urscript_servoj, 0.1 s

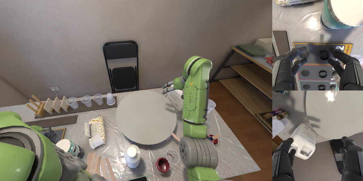R joints -3 -12 90 54 120 147 34, 553 -170 304, 34 2 -94, 0 100 2, 126, tips 18 -74 147, 18 74 147, -18 74 147, -18 -74 147. L joints 70 -36 89 60 61 -150 9, 200 531 156, -1 1 -100, -96 -30 0, 59, tips 19 37 147, 18 -38 146, -18 -38 147, -18 38 147. Torso joints 680. Base. Camera 109 12 784, 65 9 -75, 14 -99 0
servoj([-0.0587, -0.2115, 1.5743, 0.9469, 2.1015, 2.5660, 0.5916]) # right
rq_move(0) # right
set_thumb([0.018, -0.074, 0.147]) # right
set_index([0.018, 0.074, 0.147]) # right
set_middle([-0.018, 0.074, 0.147]) # right
set_ring([-0.018, -0.074, 0.147]) # right
servoj([1.2224, -0.6233, 1.5561, 1.0540, 1.0714, -2.6187, 0.1535]) # left
rq_move(136) # left
set_thumb([0.019, 0.037, 0.147]) # left
set_index([0.018, -0.038, 0.146]) # left
set_middle([-0.018, -0.038, 0.147]) # left
set_ring([-0.018, 0.038, 0.147]) # left
set_torso([0.680])
set_base([0.000, 0.000, 0.0000])

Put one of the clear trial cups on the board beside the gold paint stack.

servoj([-0.0584, -0.2099, 1.5766, 0.9437, 2.1006, 2.5683, 0.5899]) # right
servoj([1.0664, -0.5908, 1.5503, 1.0263, 1.0791, -2.6166, 0.3112]) # left
rq_move(135) # left
set_thumb([0.019, 0.038, 0.147]) # left
set_index([0.018, -0.037, 0.147]) # left
set_torso([0.679])
